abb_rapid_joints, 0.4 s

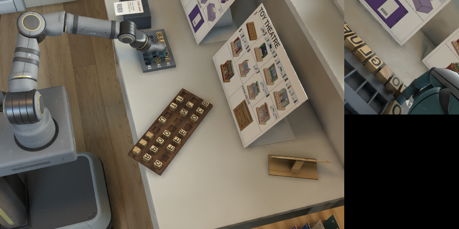R joints -82 68 -78 98 79 37 -15, 542 225 28, 3 0 -100, 100 -2 3, 14, tips 13 20 104, 13 58 105, 6 37 55. Torso joints 404. Base. Camera 290 -796 1255, 16 52 -84, 97 -26 3
MoveAbsJ [-82.3,67.8,-77.5,98.0,78.6,37.3,-14.7], vmax, fine, tool0;
g_MoveTo 14.2;
Set_thumb [13.0,20.4,104.2];
Set_index [13.3,57.6,104.9];
Set_middle [5.8,37.0,54.7];
Set_torso [404.3];
Set_base [0.0,0.0,0.0];

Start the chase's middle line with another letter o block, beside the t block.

MoveAbsJ [-83.2,65.4,-80.4,98.5,75.9,39.6,-14.3], vmax, fine, tool0;
g_MoveTo 16.1;
Set_thumb [12.4,19.8,104.2];
Set_index [13.2,60.5,105.2];
Set_middle [5.8,36.8,54.4];
